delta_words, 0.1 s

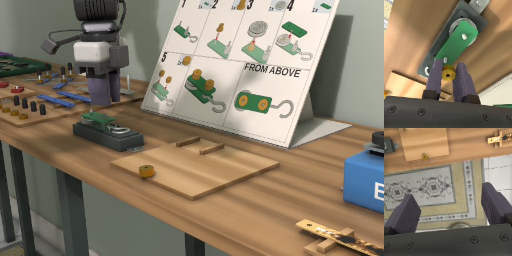R -85 -15 576, 27 92 30, 69 3 -73, 94. L -166 210 953, 0 100 0, 42 0 91, 20. Camera 291, -1 28 96, 100 4 0

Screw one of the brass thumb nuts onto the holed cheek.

R right 0 tipaway 0 L left 24 down 2 away 23 ccw 12 close 19
